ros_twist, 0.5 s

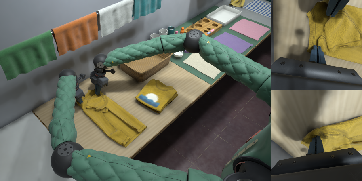R 970 86 31, 0 26 -97, -100 0 0, 2. L 984 200 31, 0 -17 -99, -100 0 0, 3. Base. Camera 144 620 1027, 48 -51 -71, -71 -70 2

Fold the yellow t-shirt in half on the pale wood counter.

right_twist: {linear: {x: -0.058, y: -0.006, z: 0.078}, angular: {x: 0.01, y: -0.25, z: -0.06}}
right_gripper: {position: 0.005}
left_twist: {linear: {x: -0.063, y: 0.006, z: 0.080}, angular: {x: 0.01, y: -0.25, z: 0.04}}
left_gripper: {position: 0.006}
cmd_vel: {linear: {x: 0.000, y: 0.000}, angular: {z: 0.000}}
